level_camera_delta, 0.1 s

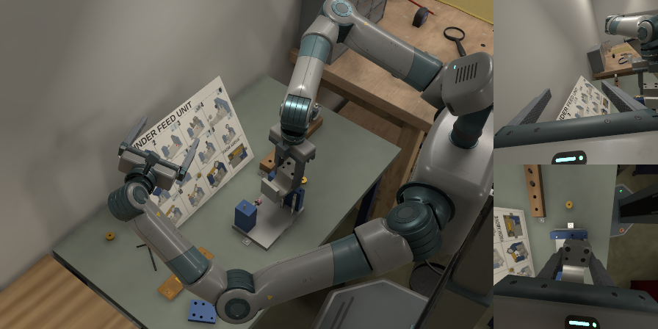R 168 1313 1091, 1 100 0, 68 0 -74, 58. L -147 1094 1040, 25 17 95, 93 23 -28, 128. Camera 1487, 3 76 65, 100 -4 0

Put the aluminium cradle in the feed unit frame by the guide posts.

R502516484499482501490 L500500501500500500500
